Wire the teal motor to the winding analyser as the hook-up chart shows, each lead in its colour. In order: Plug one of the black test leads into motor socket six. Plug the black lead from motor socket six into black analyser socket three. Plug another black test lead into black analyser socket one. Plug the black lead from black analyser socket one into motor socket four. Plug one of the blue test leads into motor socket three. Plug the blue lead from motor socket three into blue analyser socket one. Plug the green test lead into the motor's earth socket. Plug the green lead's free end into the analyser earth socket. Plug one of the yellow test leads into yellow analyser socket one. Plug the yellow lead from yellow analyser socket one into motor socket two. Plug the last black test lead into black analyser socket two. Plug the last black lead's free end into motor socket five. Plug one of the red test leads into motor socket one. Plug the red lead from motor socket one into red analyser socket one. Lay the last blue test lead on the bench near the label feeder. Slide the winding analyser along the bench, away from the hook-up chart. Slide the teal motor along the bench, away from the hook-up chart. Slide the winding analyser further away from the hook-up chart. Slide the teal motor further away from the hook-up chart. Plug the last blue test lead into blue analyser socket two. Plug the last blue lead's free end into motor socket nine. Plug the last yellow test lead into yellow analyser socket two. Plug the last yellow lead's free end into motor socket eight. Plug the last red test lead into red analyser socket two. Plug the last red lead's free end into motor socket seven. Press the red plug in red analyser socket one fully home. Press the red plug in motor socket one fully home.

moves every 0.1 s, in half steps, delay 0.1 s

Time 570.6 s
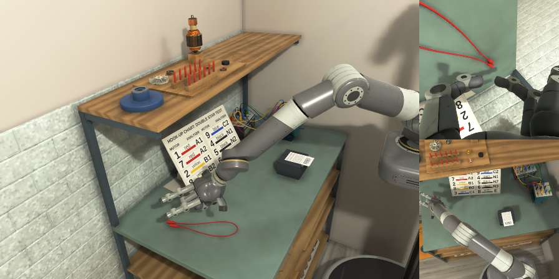C530 R473702479445583510431462438021t500477657i530625657m500521660r470624658e590587480

R504512516515438472500
R505516514514438474500
R508518514512436478500
R508524514511436482500
R507528513510440488500
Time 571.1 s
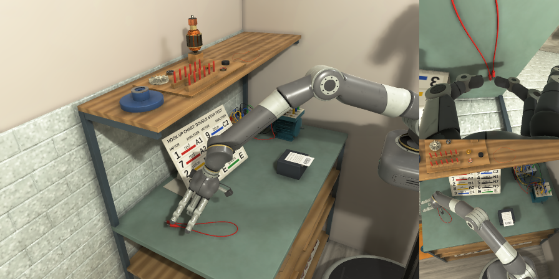C530 R475707483465594498475488404021t500477657i530625657m500521660r470624658e585597501

R505534509507452493500
R504532504504468496500
R503520503501484499500
hold
hold
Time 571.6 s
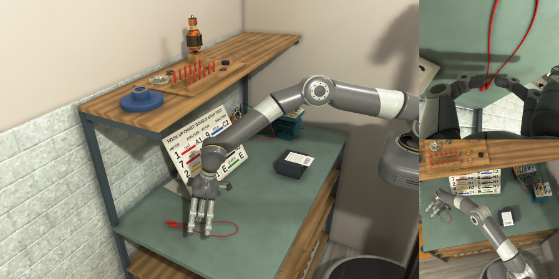C530 R476714485471596493507495400021t500477657i530625657m500521660r470624658e583603506

hold
R499522499500504500500
R497544497500508500500
R499550496
R499540499501504501500
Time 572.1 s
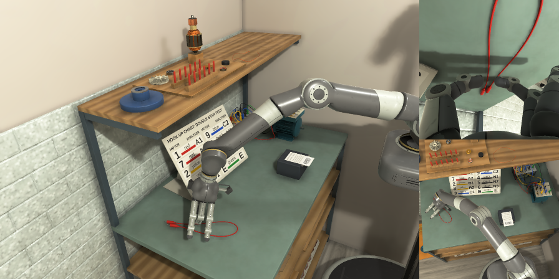C530 R476719484471596494504494400021t500477657i530625657m500521660r470624658e582607504

R500532500
R500526500
hold
R501504501t500500501
hold
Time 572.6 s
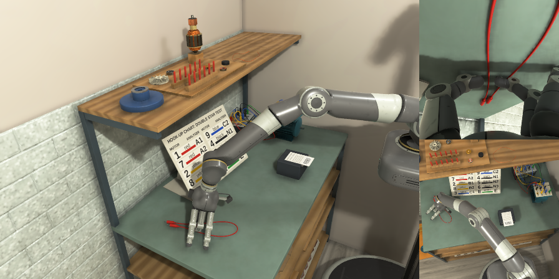C530 R476727484471595495502495400020t500478657i530625657m500521660r470624658e581612503

hold
Rt500503501m500495499
Rt500504501
Rm500495500
Rt500503501m500495500
Rt500503501m500495500
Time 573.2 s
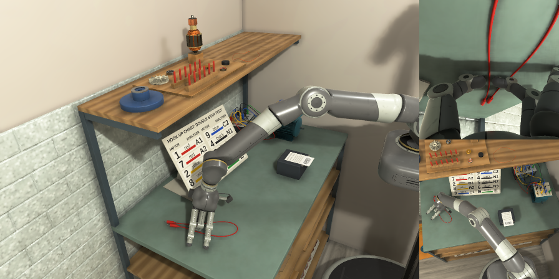C530 R476727484471595495502495400010t500482657i530625657m500515660r470624658e581612503

Rt500503501m500495500
R500504497t500503500m500495500
Rt500504500m500495500
Rm500496500
Rt500503501
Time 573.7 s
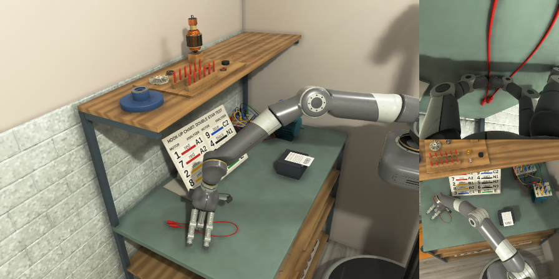C530 R476727484471595495502495400000t500486657i530625657m500508660r470624658e581612503

Rt500504501m500495500
Rm500495500
Rt500504500
Rt500505500
Rt500503498i500499501m500493496r500500499
Rt500509494i500496503m500483489r500497502
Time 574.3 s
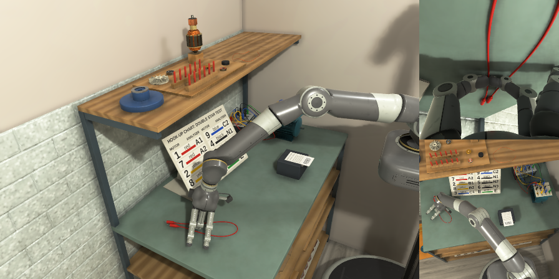C530 R476726484471595495502495400000t500488659i530625657m500507661r470624658e581612503

Rt500515489i500492506m500474481r500494505
Rt500517488i500493506m500473479r500493505
Ri500492506m500473479r500494504
R500504500r500496503
R503484500499504499500i500492506r500499501
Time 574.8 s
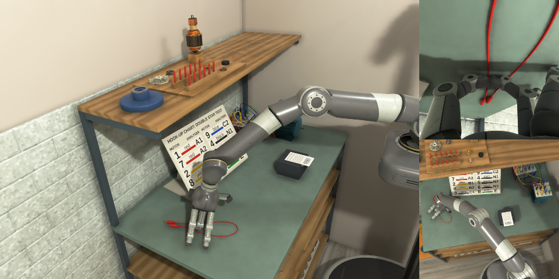C530 R476726484471595494502495400000t500489658i530619662m500506661r470608670e581612503

R504456502499512499500i500492506r500501499
R514430503493534495500t500516489i500492505m500474480
R530420503486558491500t500513491i500492505m500478485r500499501
R540434502482572487500t500511493i500492505m500481487r500495503
R545456502482578484500t500513491i500492505m500478485
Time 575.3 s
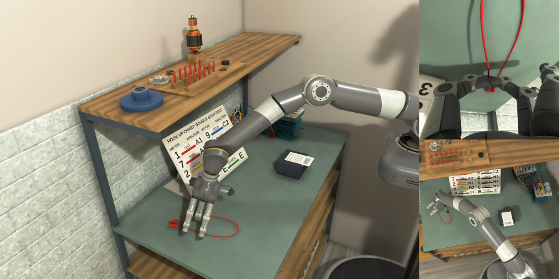C530 R480711485473596496469487406000t500489658i530607670m500506661r470608670e585596502

R548474505485580484500t500515490i500492505m500476482r500498501
R548482508487580482500t500516489i500493503m500474480r500499500
R549486509488580484500t500517488i500496502m500473479r500499500
R548488511491580484500i500498501r500497501
R546488509492582486500i500497501r500496502
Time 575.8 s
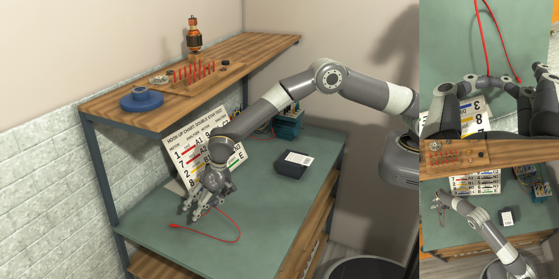C530 R494705487485599498411486457000t500489658i530597675m500506661r470603673e589586496

R545486513493582487500i500497501r500495502e514476468
R545482513496580487500r500495502e514476468
R545480513498580489500r500496502
R546480515499582490500r500497501
R547478516500582492500
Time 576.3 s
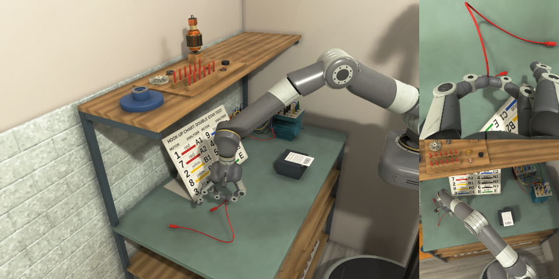C530 R507701490495600501406495535000t500489658i530595676m500506661r470596676e594578488

R549474515502582493500
R550472516503580494500
R553468516506580497500
R556466517506582497500
R560466515507582499500
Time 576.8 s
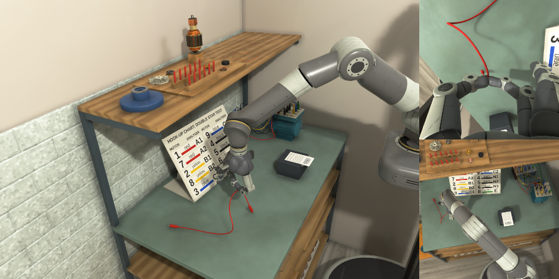C530 R521693495501600504460497591000t500489658i530595676m500506661r470594676e603568481

R564466517508580500500
R563470515508576500500
R559480514507572502500
R546498512507554502500
R529516508504532502500
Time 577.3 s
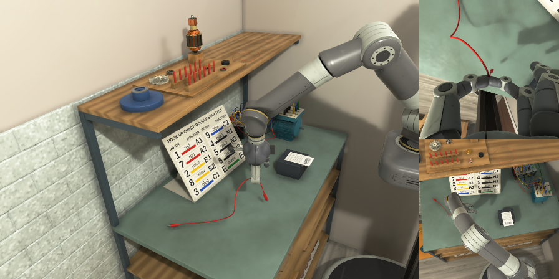C530 R538686499504600508532491594000t500489658i530595676m500506661r470594676e613559473

R514518503503514500500
R504508502
Rt500515490i500499500m500476483r500499501
Rt500511492i500496502m500481487r500496502
Rt500508495m500486491
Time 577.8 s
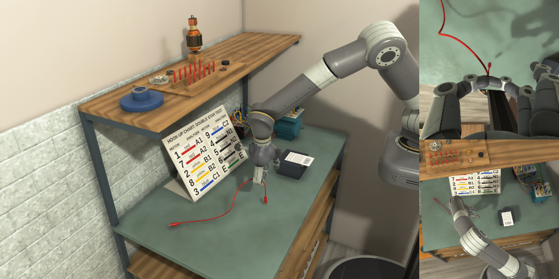C530 R541688500504599510541490591000t500489658i530594676m500506661r470594676e613559471

Ri500499501r500498501
Ri500501499r500501499
Ri500502499r500502499
Ri500502499r500502499
Rr500502499
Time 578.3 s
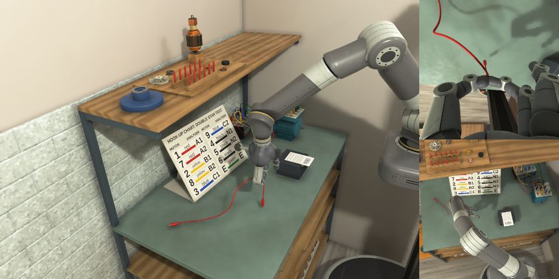C530 R541688500504599510540490591000t500488659i530593677m500506661r470593677e613559471

hold
hold
hold
hold
hold
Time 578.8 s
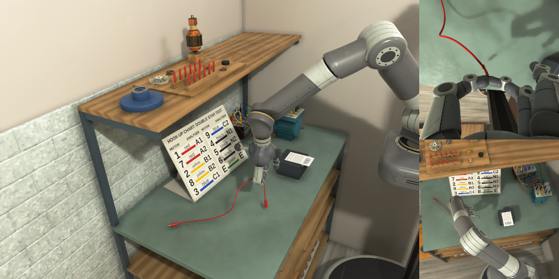C530 R541688500504599510540489591000t500488659i530594677m500506661r470594676e613559471

R500504500
R500524500
R500546500
R500556500
R497556503
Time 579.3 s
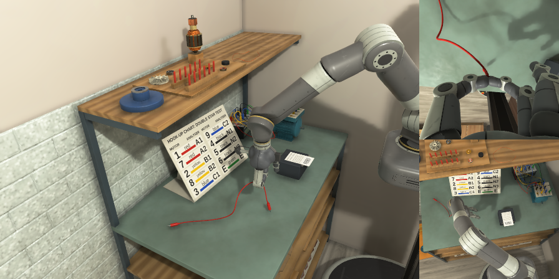C530 R540695500505599510540489591000t500488659i530594677m500506661r470594676e609564471

R480550510t500510493i500501499m500483489
R460546518t500512492m500481487
R451544521t500510494i500500499m500483489
R452544522t500512492m500481487
R458544519t500513491m500478485
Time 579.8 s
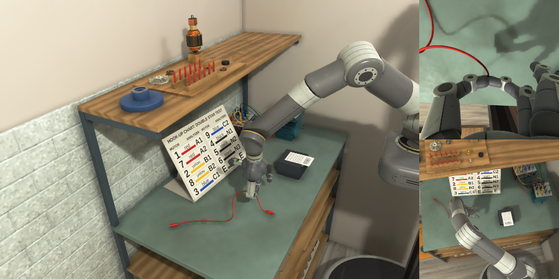C530 R532709504505599510540489591000t500488658i530594676m500506661r470594676e598577473

R462544518t500515490i500501500m500476483
R470538514t500516489m500474481
R477530510t500517488m500473479
R486522508
R493516504t500514490i500498501m500477483r500499501
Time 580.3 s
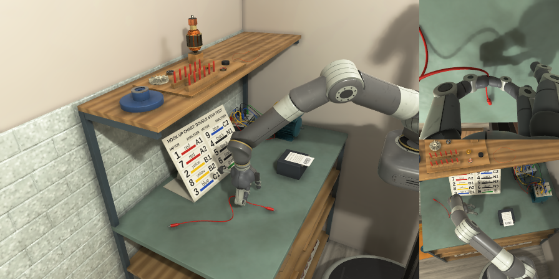C530 R523719508505599510540489591000t500489658i530595676m500506661r470594676e591587476

Rt500511493i500495502m500482488r500496502
R500500500t500508495i500496502m500486491
Ri500499501r500499500
R500500500i500502500r500502499
Ri500502499
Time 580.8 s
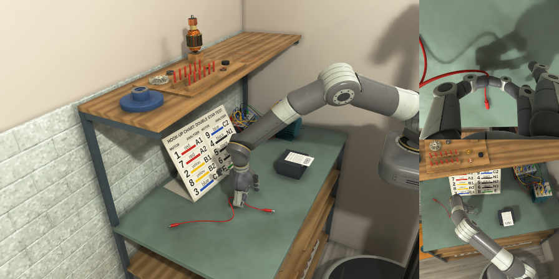C530 R522721508504599510540489591000t500488659i530592678m500506661r470591678e591588477

Ri500502499r500502499
Rt500506496i500506497m500490493r500506497
Rt500498498i500517491m500501496r500518490
Rt500490501i500522487m500512499r500522487
Rt500489501i500519488m500515499r500523486
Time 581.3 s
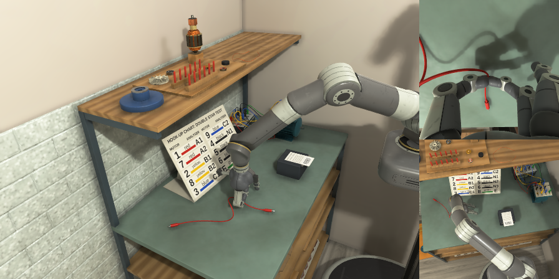C530 R522721508504599510540489591000t500488658i530603672m500507659r470603672e591588477

Rt500490500i500515489m500513501r500517488
Rt500495500i500511492
Rt500498499i500508494
Rr500503497
R500492500
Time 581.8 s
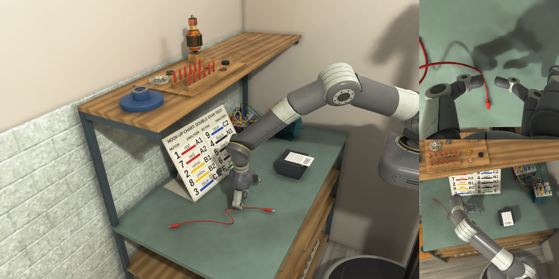C530 R522721508504599510540489591020t500477658i530625657m500521660r470622659e591588477

R500480500
R500464500
R500454500
R501466501
R500486503
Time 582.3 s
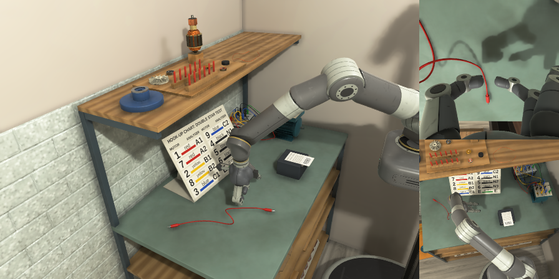C530 R522712508504599510540490591021t500477658i530624658m500521660r470622659e593582476

hold
hold
R526502490497498500500
R548504481496494501500
R555504477497492503500
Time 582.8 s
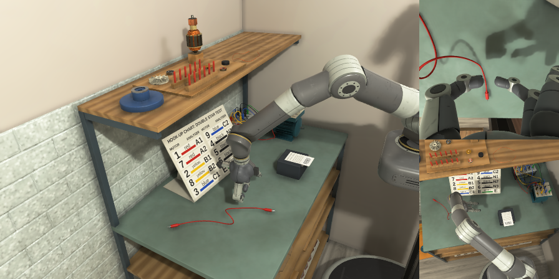C530 R524712508504600509540490591021t500477658i530624658m500521660r470622659e594581476

R556504478499494501500
R555504477497494500500
R555504477497494500500
R555504480497494500500
R552504480497492500500
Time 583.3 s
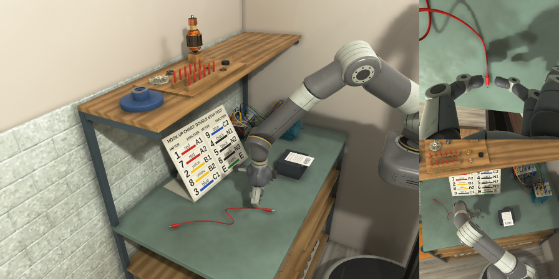C530 R541714501502600506533494594021t500477658i530624658m500521660r470622659e602570475

R532504487
hold
R500500500
hold
R500504500
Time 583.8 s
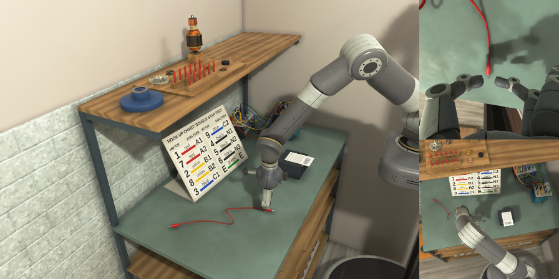C530 R547714498502600505531495595021t500477658i530624658m500521660r470622659e604568475

R496522504
R491542505
R491548505
R494542503499500501500
R499530501
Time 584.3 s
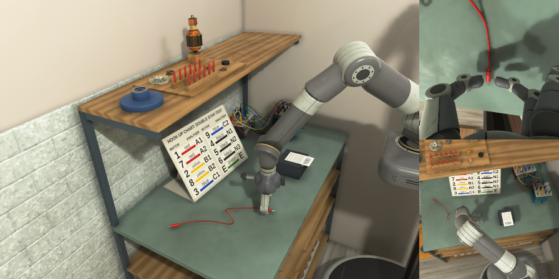C530 R545723499502600505531494595021t500477658i530624658m500521660r470622659e598575476

R500522500
R500514500
hold
hold
Rt500504501m500495500r500503498
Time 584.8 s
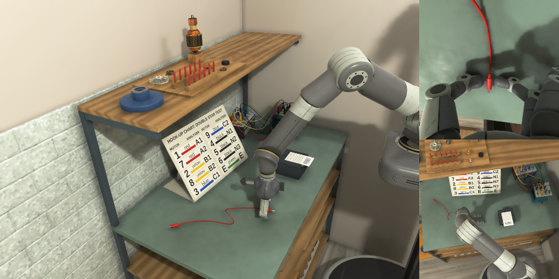C530 R545727499502600504531495595020t500478657i530624658m500521660r470622659e597577476

hold
Rt500504501
Rt500503501m500495500
Rm500495500
Rt500503501m500495500
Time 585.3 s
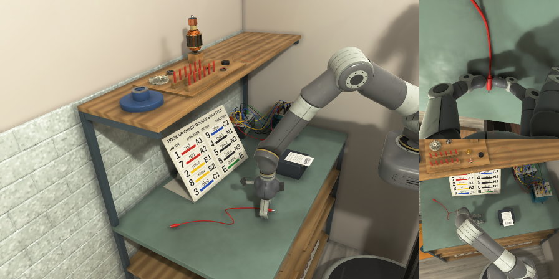C530 R545727499501600504531495595010t500482657i530624658m500515660r470624657e597577476

Rm500499500
Rt500504498i500499501m500491495r500497503
Rt500509494i500496504m500482488r500493506
Rt500514490i500492507m500475482r500493506
Rt500513491i500491507m500477484r500492506
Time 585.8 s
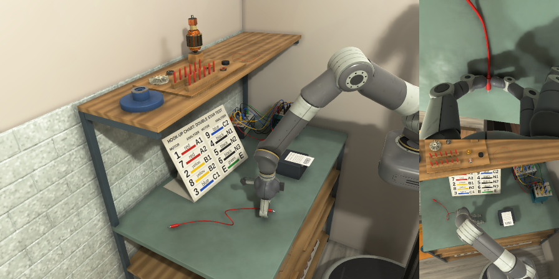C530 R545727499501600504531495595005t500484657i530623659m500512659r470622659e597577476

R501500501t500515492i500492506m500476485r500492506
Rt500514492i500492506r500492506
Ri500492505r500492505
Ri500492505r500492505
R500496500i500494504r500492505
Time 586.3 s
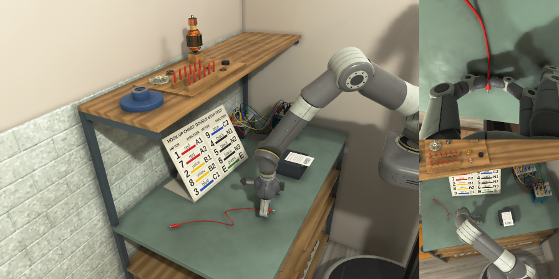C530 R545727500502600505531495595003t500485656i530613667m500511659r470612667e597577476

R500488497i500492505r500492505
R500472497i500492505r500492505
R500456500i500495503r500492504
R500450500i500496502r500494503
R497452500
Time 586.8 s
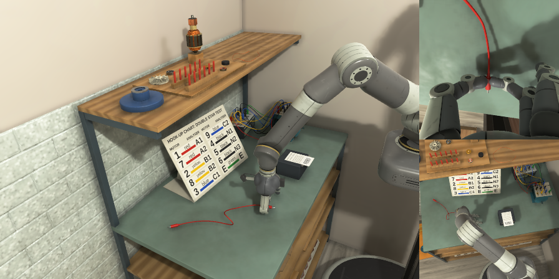C530 R545719499501600505531495595003t500485656i530603673m500511659r470600674e601571476

R494452497500500503500r500495502
R493448495i500497501
R493442498500500503500
R492434497498500504500
R492426497498500504500i500497501
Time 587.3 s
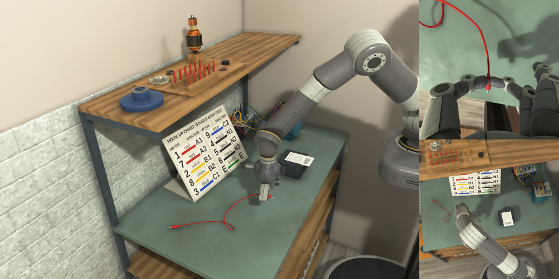C530 R544706499499600505531496595003t500485656i530598675m500511659r470595676e607564475

R490418498501500504500
R489412494500500506500
R487408495498500504500
R487402495498498504500
R486398497500500506500
